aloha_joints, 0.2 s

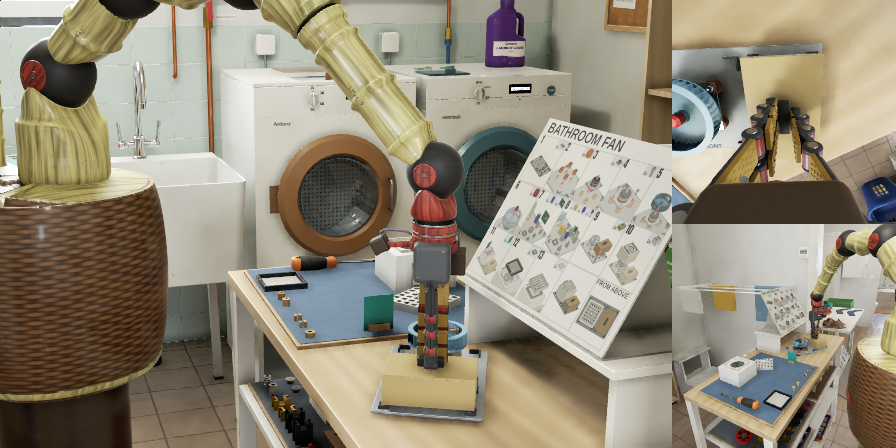R joints 66 47 28 62 0 42 -18, 318 -650 81, 0 -1 -100, -75 -66 0, 13. Torso joints 396. Base. Camera -640 -1631 616, 60 76 -24, 78 -62 0
[1.156, 0.821, 0.493, 1.075, 0.002, 0.741, -0.311, 0.10, 0.396, 0.000, 0.000, 0.000]

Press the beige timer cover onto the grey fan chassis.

[1.156, 0.819, 0.495, 1.078, 0.001, 0.739, -0.310, 0.00, 0.396, 0.000, 0.000, 0.000]
